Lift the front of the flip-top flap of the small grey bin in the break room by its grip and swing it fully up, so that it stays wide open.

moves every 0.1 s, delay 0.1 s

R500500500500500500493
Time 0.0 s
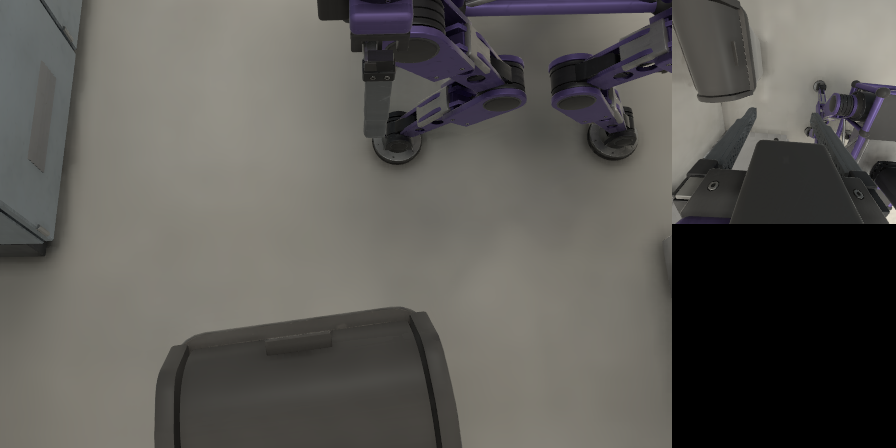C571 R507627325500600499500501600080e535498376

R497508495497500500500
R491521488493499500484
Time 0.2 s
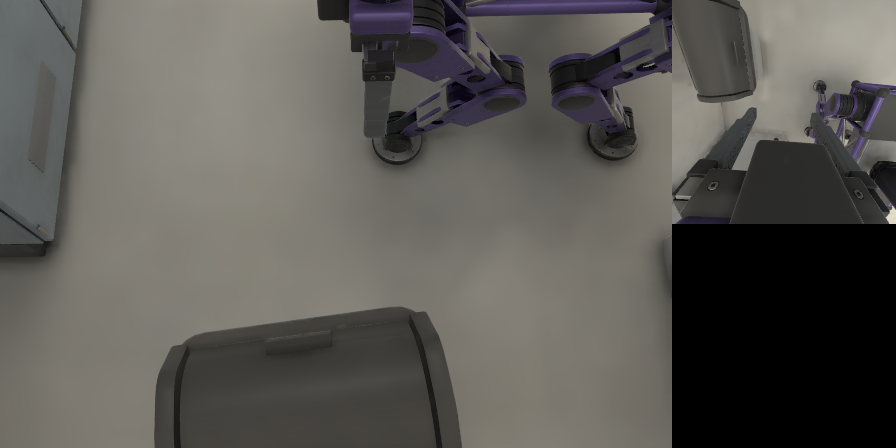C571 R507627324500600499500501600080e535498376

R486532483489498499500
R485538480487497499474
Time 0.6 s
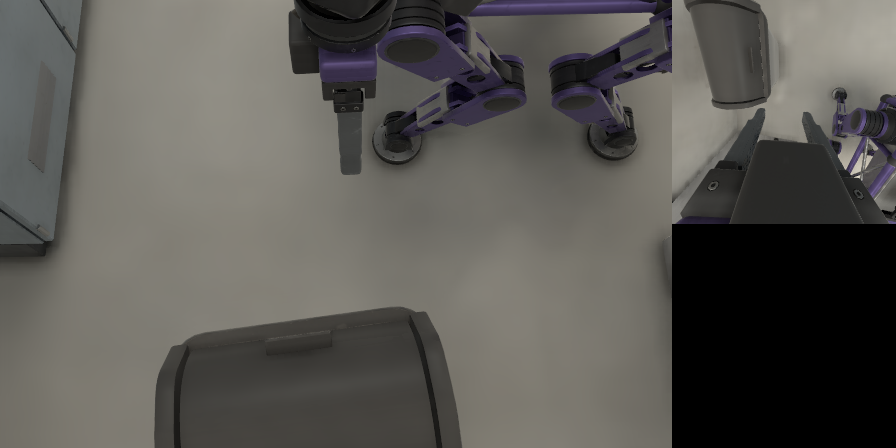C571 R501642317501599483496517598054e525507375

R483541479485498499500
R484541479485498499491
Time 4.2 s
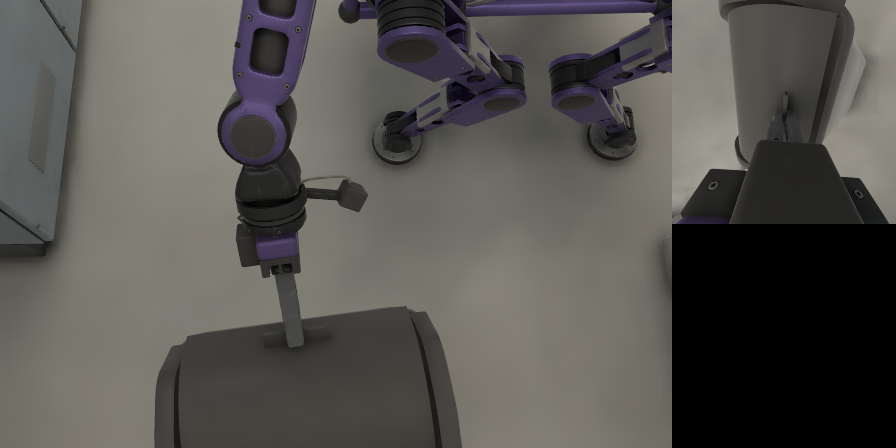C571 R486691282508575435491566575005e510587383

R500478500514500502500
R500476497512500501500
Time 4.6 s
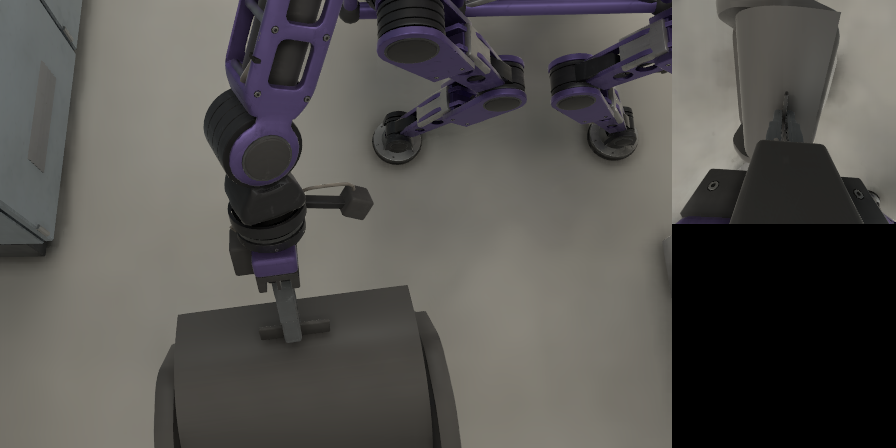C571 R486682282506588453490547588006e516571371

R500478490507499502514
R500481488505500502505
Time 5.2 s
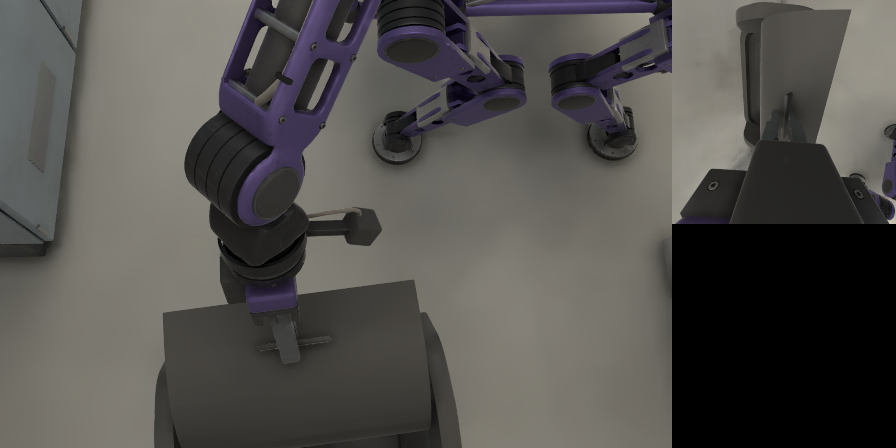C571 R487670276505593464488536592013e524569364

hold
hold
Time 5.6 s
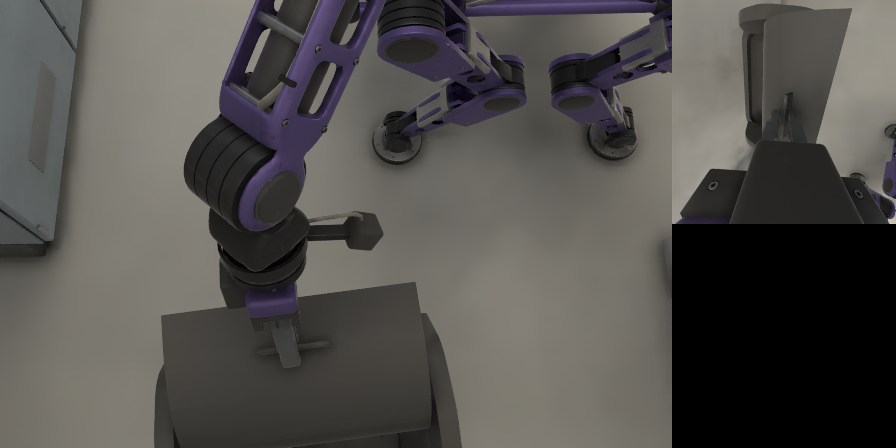C571 R487670275505593464488536593013e525570364

R500470512499500500540
R503455516
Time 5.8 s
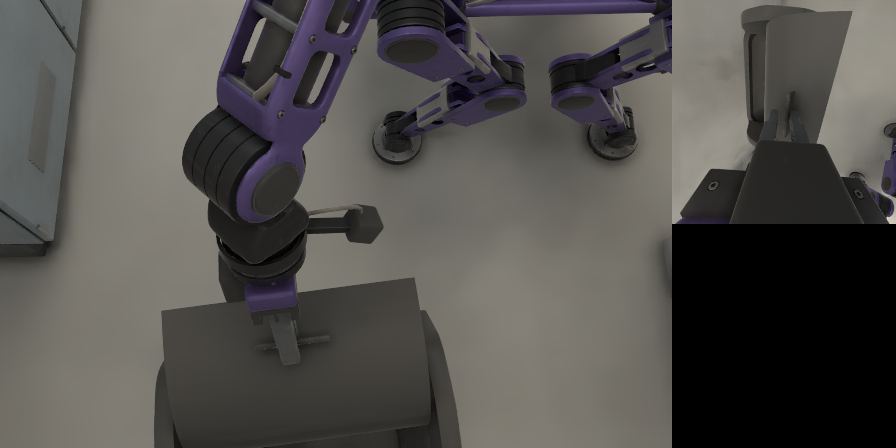C571 R487665277504593464488537592024e524565364

R507455519501500500540
R507456517501500500534
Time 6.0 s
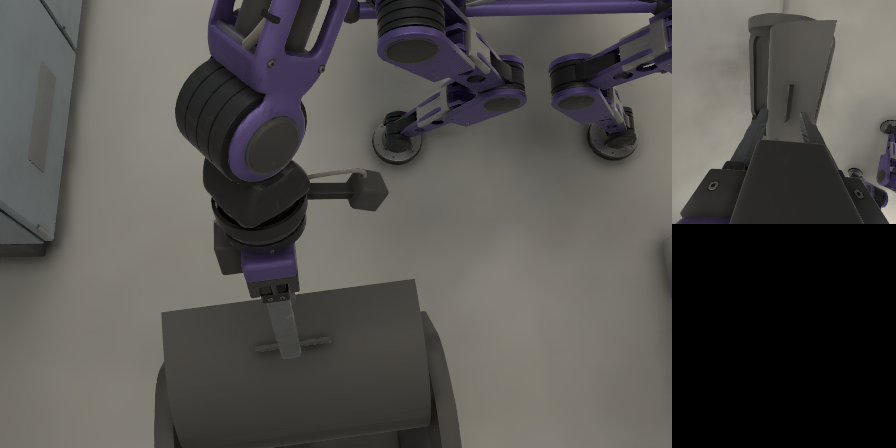C571 R488656280504593463488537592053e522549364

R507464514
R504479509
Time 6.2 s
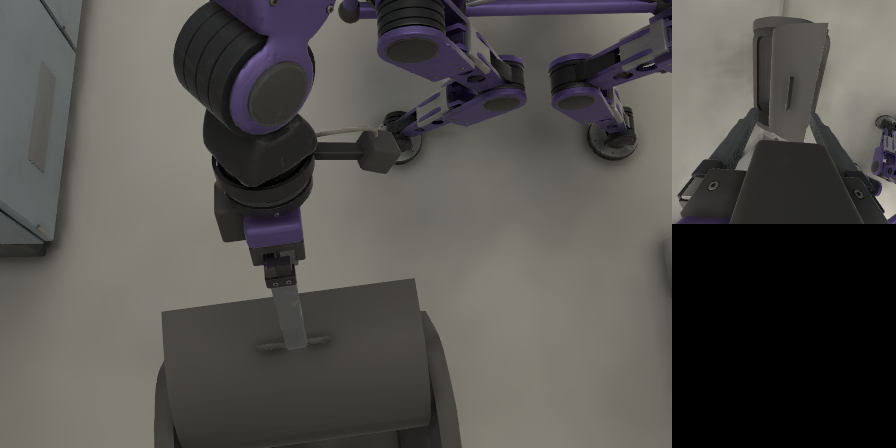C571 R489647284504593463488537592080e522535366

hold
hold
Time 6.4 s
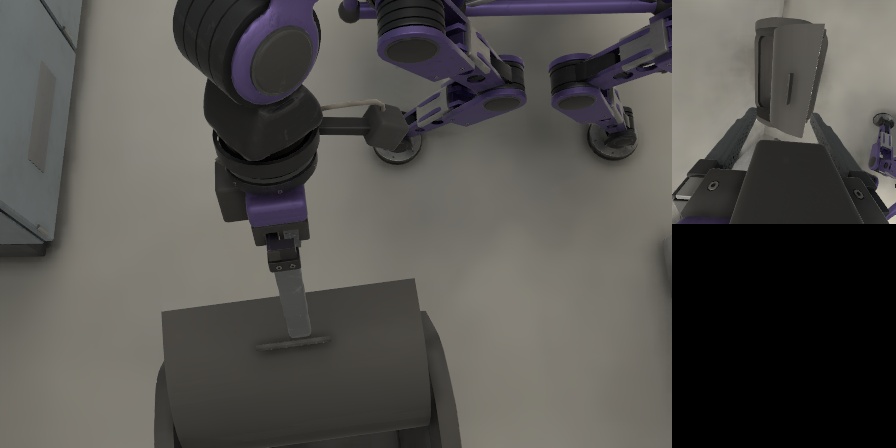C571 R490643285504593464488537592080e522529367

hold
hold
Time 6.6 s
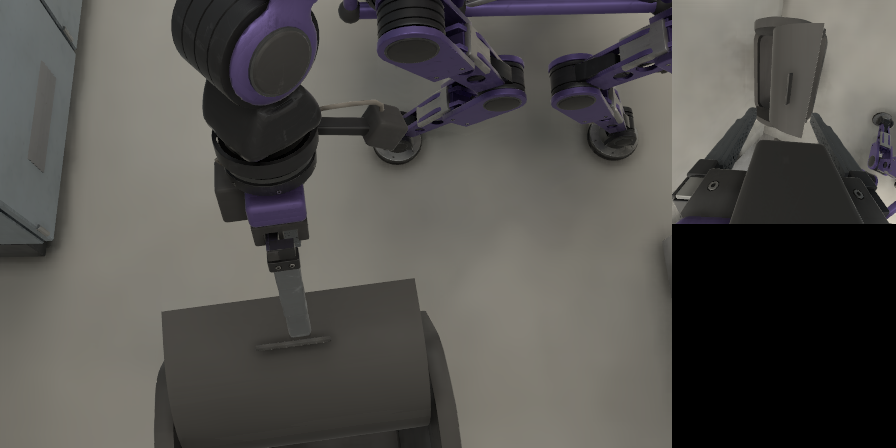C571 R490643285504593464488536592080e522529367

hold
hold
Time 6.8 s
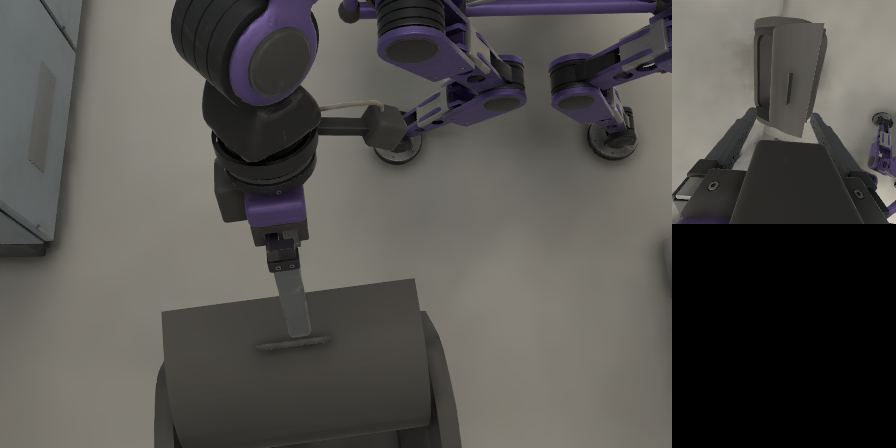C571 R490643285504593464488536592080e522529367

hold
hold
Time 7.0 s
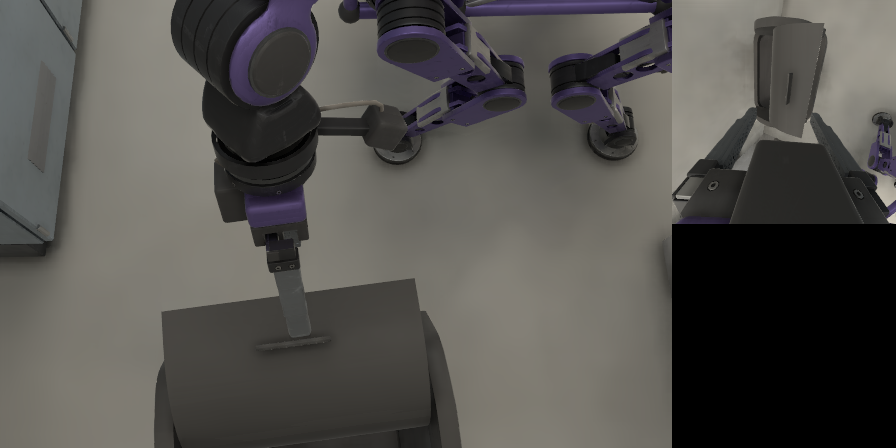C571 R490643285504593464488536592080e522529367

hold
hold
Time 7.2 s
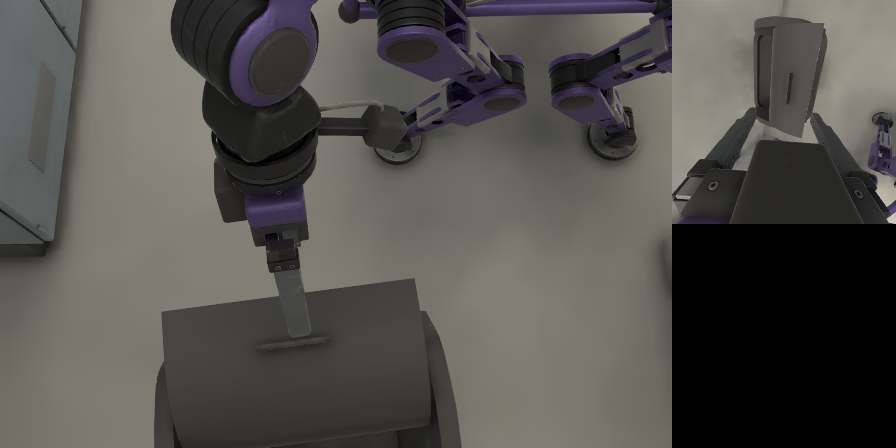C571 R490643285504593464488536592080e522529367

done
